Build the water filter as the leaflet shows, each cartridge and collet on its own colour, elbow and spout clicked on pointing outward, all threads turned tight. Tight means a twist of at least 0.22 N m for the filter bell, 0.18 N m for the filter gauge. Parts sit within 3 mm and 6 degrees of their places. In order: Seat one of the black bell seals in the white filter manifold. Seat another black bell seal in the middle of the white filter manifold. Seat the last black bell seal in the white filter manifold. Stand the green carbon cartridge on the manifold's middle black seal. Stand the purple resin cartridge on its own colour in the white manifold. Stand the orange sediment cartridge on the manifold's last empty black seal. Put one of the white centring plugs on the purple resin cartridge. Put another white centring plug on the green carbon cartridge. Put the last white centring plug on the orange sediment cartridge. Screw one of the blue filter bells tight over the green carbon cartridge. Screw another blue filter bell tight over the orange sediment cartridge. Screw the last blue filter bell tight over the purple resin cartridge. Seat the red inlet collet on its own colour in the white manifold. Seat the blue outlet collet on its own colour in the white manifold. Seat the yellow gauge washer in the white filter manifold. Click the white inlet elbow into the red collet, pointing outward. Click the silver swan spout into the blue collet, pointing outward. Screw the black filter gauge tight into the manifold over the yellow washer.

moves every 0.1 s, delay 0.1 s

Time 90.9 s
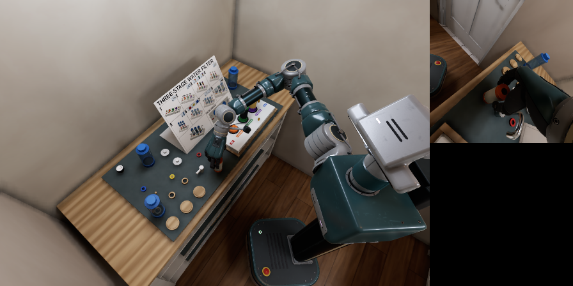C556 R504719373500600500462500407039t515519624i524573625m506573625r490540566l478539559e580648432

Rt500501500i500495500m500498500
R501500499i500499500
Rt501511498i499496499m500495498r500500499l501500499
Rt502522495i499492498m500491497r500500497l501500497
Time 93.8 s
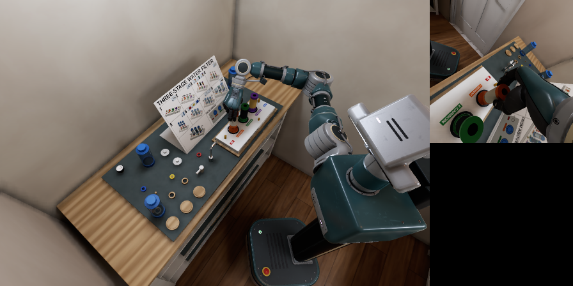C556 R524703426500600500462500407031t515523624i524569625m506570625r490543556l478541551e607658430

R501502497
R502505496
R502508497
R502510498
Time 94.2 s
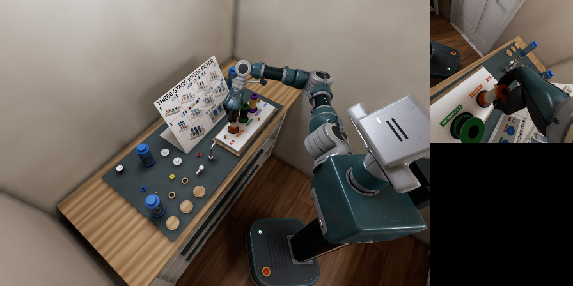C556 R524704425500600500462500407031t515523624i524569625m506570625r490543556l478541551e608659430

R501510499
R500508499
R500504499t501525492
hold
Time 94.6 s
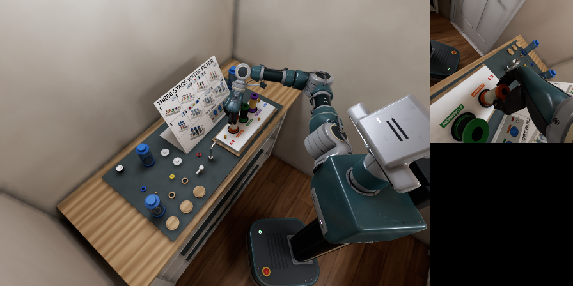C556 R525708425500600500462500407031t515523624i524569625m506570625r490543556l478541551e608659430

hold
hold
hold
R500499499500501500500t501513497i499493498m500493498
Rt501500500i500500501m500499500
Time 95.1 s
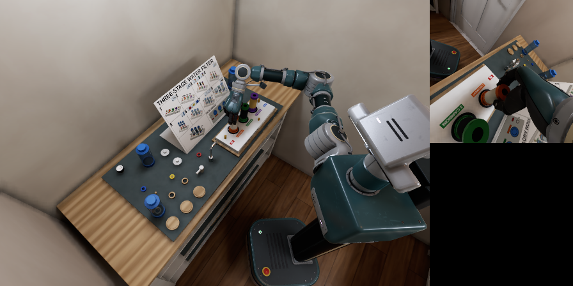C556 R525708425500600500462500407031t514523624i524569625m506570625r490543556l478541551e608659430

R500499499500501501500t500499500i500501500m500501500
R501499499t500499500i500502500m500502500
Rt500499500i500502500m500502500
Rt500498500i500503500m500503500
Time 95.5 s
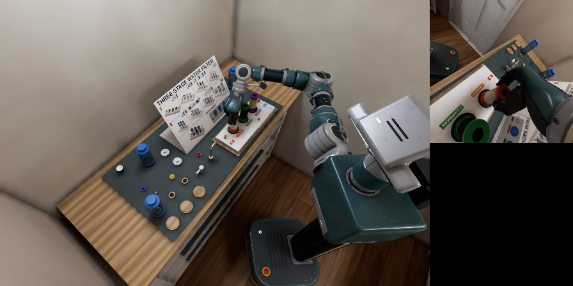C556 R525708425499600500461500408036t514520624i524571625m506572625r490543556l478541551e609659429

Rt500494500i500507500m500506500r500498504l500499502
Rt500495500l500498505
R500499499t501497500r500498507
R500495499r500500504e498497500
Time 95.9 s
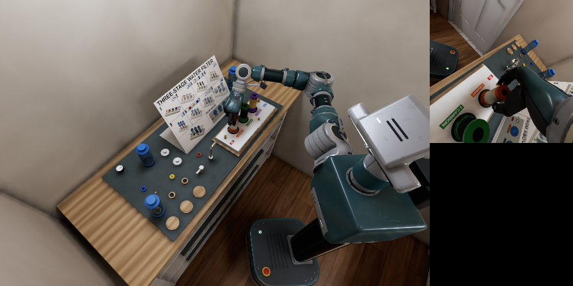C556 R525708425499600500461500408048t514515624i524578626m506578625r490541560l478539555e609659429

R500487499r500500504l501500502e498489500
R501479499r500500502l501500502e499479500
R501473498r500500502e499474501
R501471498r500500502l500500502e499477501
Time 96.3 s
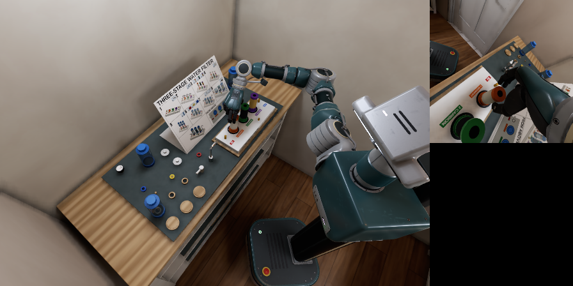C556 R524702426499600500461500408048t515515624i524578626m506578626r490541564l479539557e609655429

R501476499l500500502e498482500
R501478499r500499501e498481500
R500478499r500499501e498477500
R500476499e498474501
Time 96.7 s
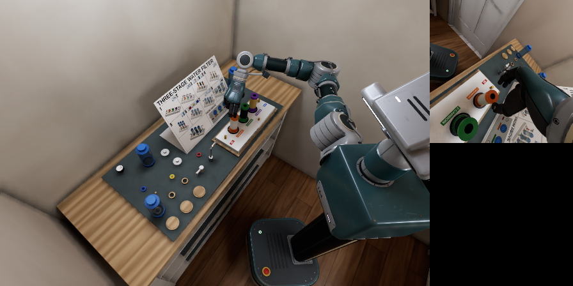C556 R524692425499600500461500408048t515515624i524578626m506578625r490541566l479539559e609647429

R500478499e498477501
R501483499e499480500
R501490499e499485500
hold
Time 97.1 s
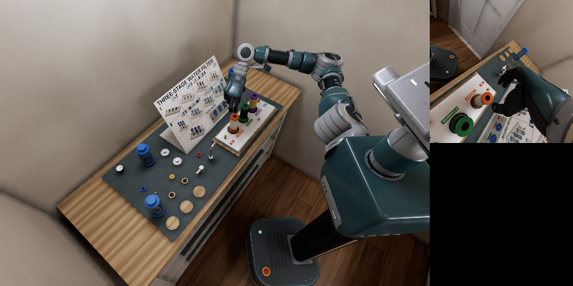C556 R524684425499600500461500408048t515515624i524578626m506578625r490540566l479539560e609637429

hold
hold
hold
R496492497500503500500t500501500i500499500m500499500
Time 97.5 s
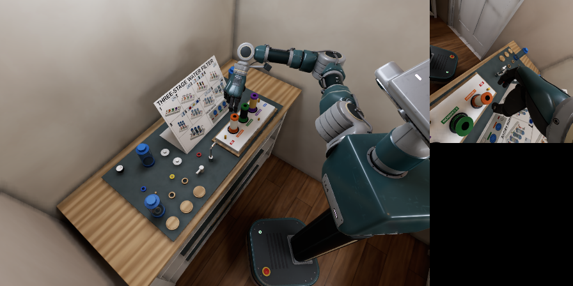C556 R525684426499600500461500408048t515515624i524578626m506578625r490540566l479539560e609635429

R490487494500507500500t500507500i500495500m500495500
R474487489500515500500t500510500
R459493484500524500500t500505500i500494500m500495500
R447496480499530500500t500504500i500494500m500495500
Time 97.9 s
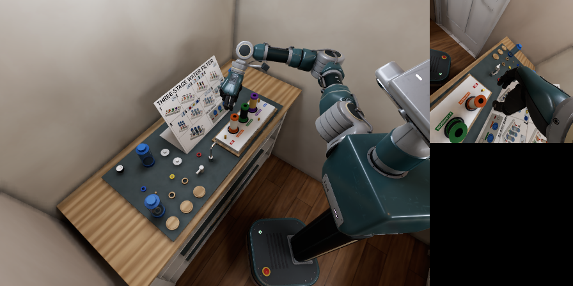C556 R518680423500600500448500414037t515522624i524574626m506574625r490540566l479539560e607635430

R444497479499533500500t500499500i500499500m500499500
R443497478500534501500t500507499i500497499m500496499r500500499l500500499
R443496478500535501500t500501500i500498500m500498500r499500500l501500500
R444496478500534501500t500504499i500497499m500497499r499500500
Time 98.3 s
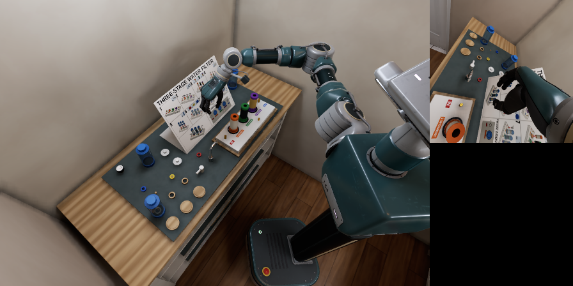C556 R495680415500600500416500445030t515525624i524570625m506570625r490540566l478539559e597629432

R444496478500534501500t501512497i499492499m500493498r500500498l500500498
R443497477500534502500t500503500i500499500m500498500r501500500l500499500
R443497477500534502500t501509498i499496499m500496499r500500498l500500498e442483492
R443497478500534501500t499493502i501504501m500504501r500500502l500500501e436480486
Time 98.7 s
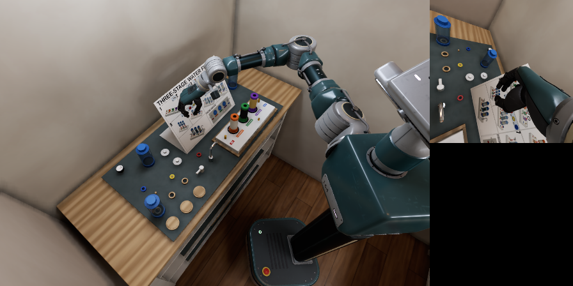C556 R473679407499600500401499488018t516532623i523565625m506565624r490540565l479539559e579623432

R444496479501535501500r500500501e433478480
R444500479501535501500t499492502
R446506479501533501500
R452521482501529501500
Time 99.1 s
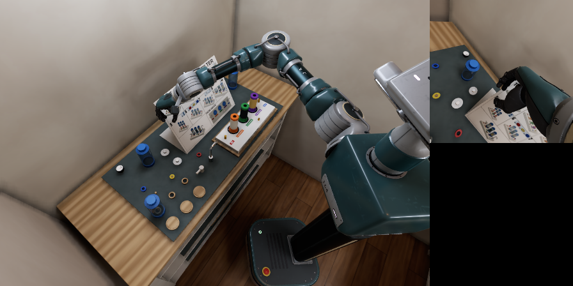C556 R450679399499600500406499534027t515526624i524568625m506568625r490540566l478539559e553615425

R462535486501524501500
R477549491501516501500
R490556495500508501500e474520479
R498559499
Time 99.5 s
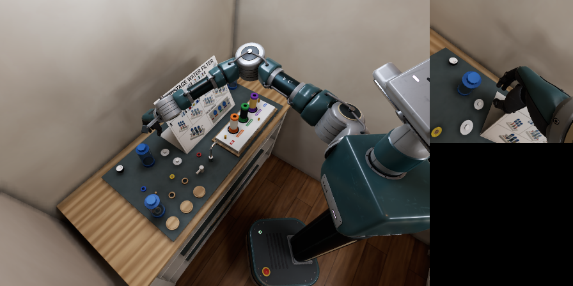C556 R436694394499600501419498559028t515525625i524568625m506569625r490540566l478539559e532618411

R501558500
R502556499501500500500
R501550498
R501536498
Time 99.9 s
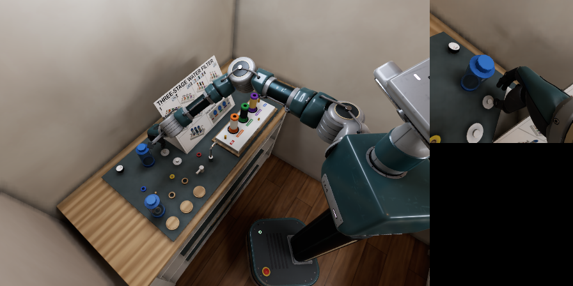C556 R436717394499600501420498560028t515525625i524568625m506569625r490540566l478539559e526628406

R501523499
R501510500
hold
hold
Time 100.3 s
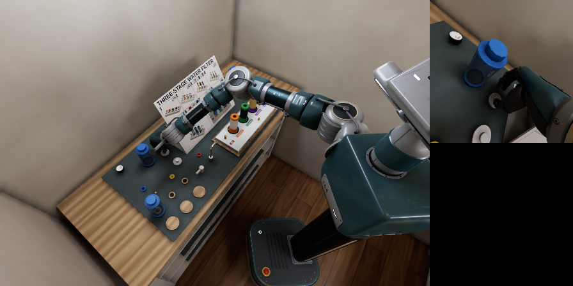C556 R436726394498600502420498560028t515525625i524568625m506569625r490540566l478539559e524634402

R502499499
Re498498498
hold
hold
hold
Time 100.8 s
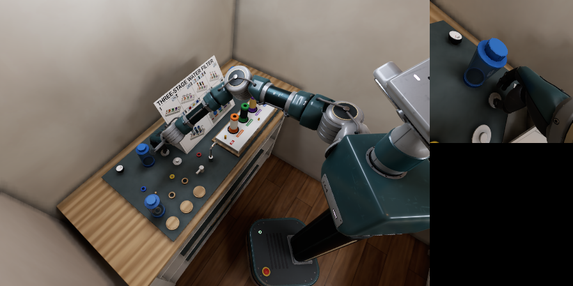C556 R436726394498600502420498560028t515525625i524568625m506569625r490540566l478539559e524633402

R507503501
R512508502t500504500i500497500m500498501
R512514502t500506500i500495500m500496501
R506514500t500506500i500495500
R502510499t500505500i500494500m500494500
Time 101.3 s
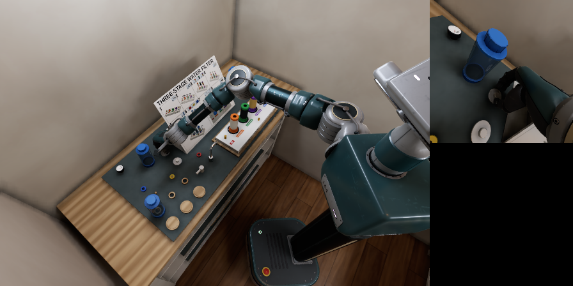C556 R439729395498600502420498560023t515528625i524565626m506567626r490540566l478539559e525635404

Rt500505500i500494500m500494500
Rt501506500i500494500m500494500
Rt501507500i500494500m500494500
Rt501508499i499494500m500494500
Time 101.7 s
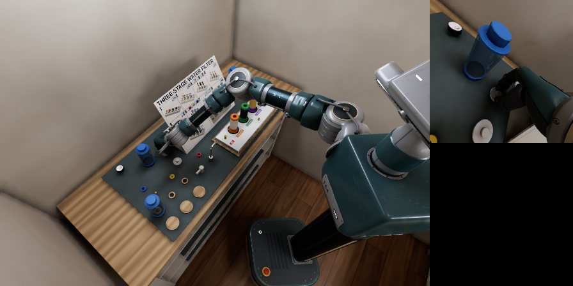C556 R439731394498600502420497560013t514531625i524559626m506560626r490540566l478539559e525636403

Rt501504499i499500500m501494500
Rt501508498i499497499m500498499
Rt502513496i499495497m500497497r500500498l501500499
Rt502518494i499492497m499496496r500500497l501500497
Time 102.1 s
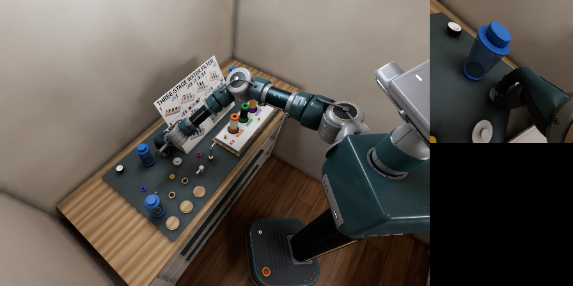C556 R439730395498600502420497560009t515532626i524557626m506556626r490540566l478539559e525636403

R502498499m500495497
R502488500r500500497
R501471500t502515495r500500497l501501498
R501452499e509475513
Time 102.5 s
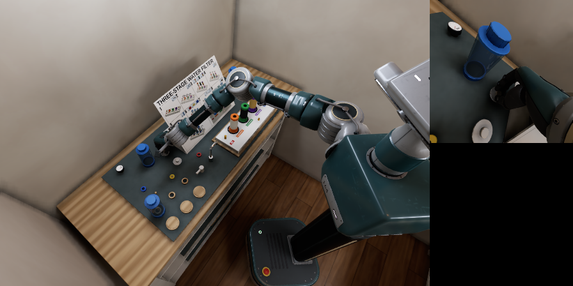C556 R439728395499600502420498560007t515535625i525557626m506557625r490540562l479539556e526634405

R502441499m499493497r500500497l500501498e509469513
R502437499
R503438500r500500497l500500498
R506439502500501500500
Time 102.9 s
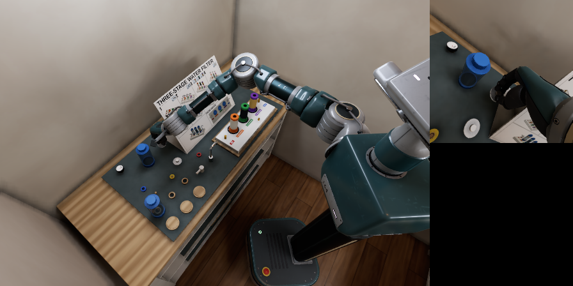C556 R439709395498600502420497560007t514535625i525557626m506557625r491540560l479540554e530624409

R515444507500503500500i497491497r500501498l500501498e519480515
R528453514500506499500e527481519
R540469522500508499500
R549485527500510500500t502514496m500494498r499501499l500501499
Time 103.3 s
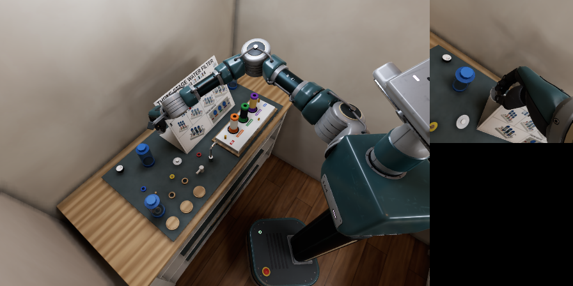C556 R444687398498600502422497563007t514535625i524557626m505557625r491541557l479541552e538616416

R553498530500510500500
R554503530500510500500
R553505529500510499500r500502499
R553505529500511499500
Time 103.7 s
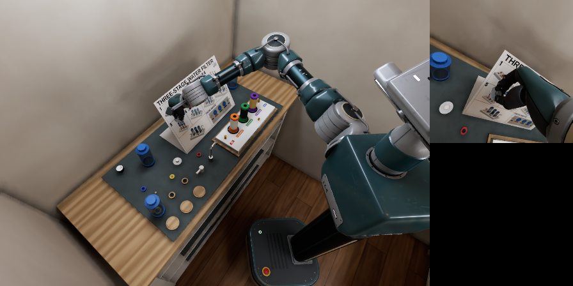C556 R464684410498600502432497573007t514535625i524557626m505557625r490541556l478542551e556618426

R553504529500511499500
R554504530500511500500
R554504529500510500500
R554505529500510500500
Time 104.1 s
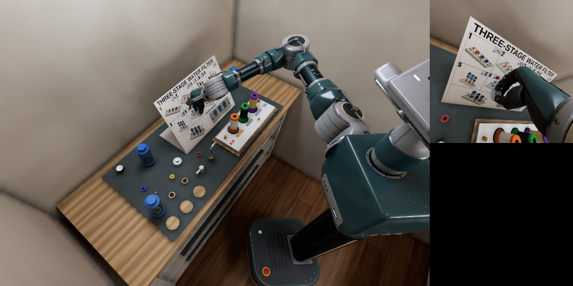C556 R485685422499600502443498582007t514535625i524557626m505557625r490543556l478542551e576623432

R553505529500511499500e554515499
R553505530501511499500e553518495
R553505529500511500500e554518491
R553505529500510500500e554513488
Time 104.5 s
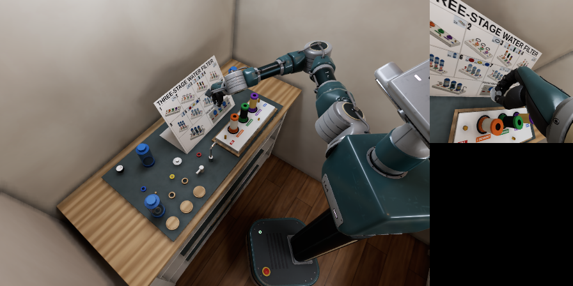C556 R506687434499600502456498590007t514535625i524557626m505557625r490543556l478542551e598629432

R553504529500510500500e551510485
R553504529501510499500e549511482
R553504530500511500500
R553505530500511500500
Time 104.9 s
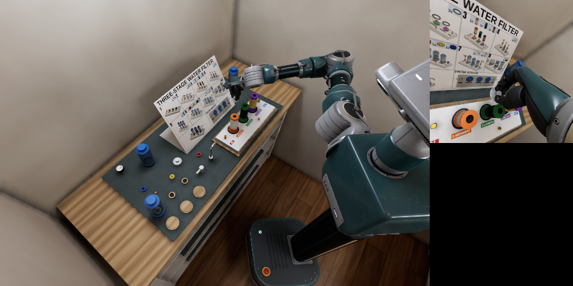C556 R527689446499600502469498595007t514535625i524557626m505557625r490543556l478542551e619634426

R550506528500510499500
R544508525501509499500e529504482
R532510518501507500500
R518514509t501514495
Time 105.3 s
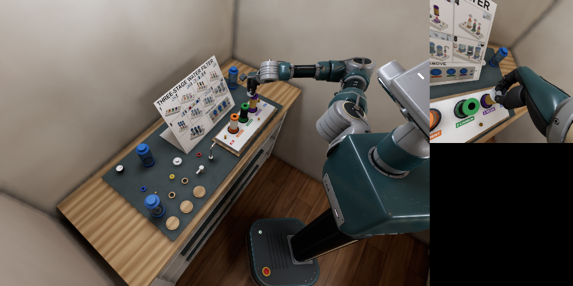C556 R549692459500600503484497599007t514535625i524557626m505557625r490543556l478542551e636637417

R505512502
R500507500
hold
hold
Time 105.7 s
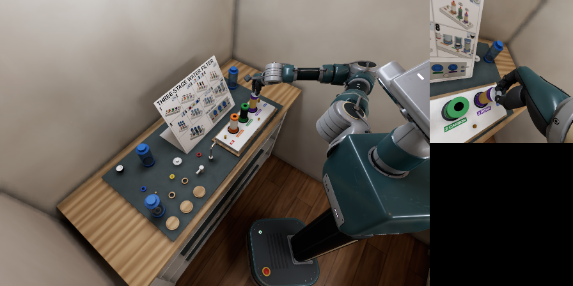C556 R552696460500600503486497599007t514535625i524556626m505557625r490543556l478542551e637637416

hold
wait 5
R498499498
hold
hold
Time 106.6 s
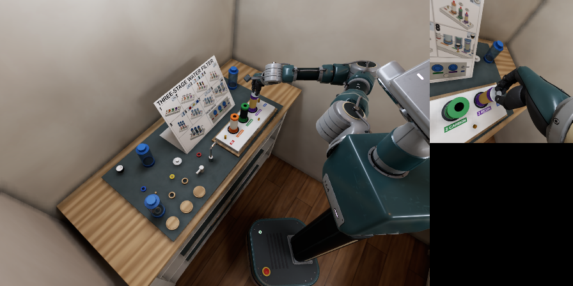C556 R552696460500600503486497599007t514535625i524556626m505557625r490543556l478542551e637637416

R499500499
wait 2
R499500501499500501500
R499501502498500502500
R499503502498501502500
